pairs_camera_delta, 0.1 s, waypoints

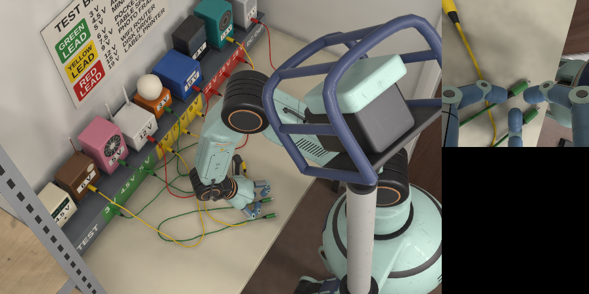R 110 145 1693, 59 22 78, 69 37 -63, 22, tips 0 -19 133, 16 10 133, -17 9 132. Base. Camera 1541, -7 -53 -84

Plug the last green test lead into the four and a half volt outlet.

position x=+9 y=+8 z=+16 rotation rx=+0.1 ry=+0.3 rz=+0.4 grip=+1 thumb thumb_x=+0 thumb_y=+0 thumb_z=+0 index index_x=+1 index_y=+0 index_z=+0 middle middle_x=-1 middle_y=+0 middle_z=+1 | base forward=+0 left=+0 turn_left=+0.0
